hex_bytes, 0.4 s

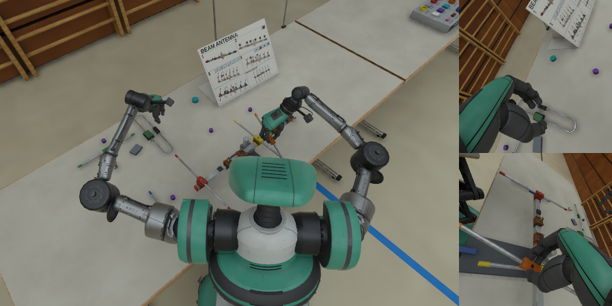R 154 986 787, 0 100 -1, -93 -1 -36, 13, tips 15 33 124, 23 60 125, 6 61 125, -10 43 56, -22 42 51. L -296 920 851, 1 100 0, -4 0 -100, 28, tips 15 -25 124, 24 -68 126, 6 -69 125, -10 -41 66, -21 -39 60. Base. Camera 1157, -1 81 59, 100 2 0

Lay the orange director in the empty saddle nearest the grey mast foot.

716C587C37FB7EA4C8FFF800800800800800800800800800800800800800800800800800800800800800B4E800800800800800800800800800800800800800800800800800800
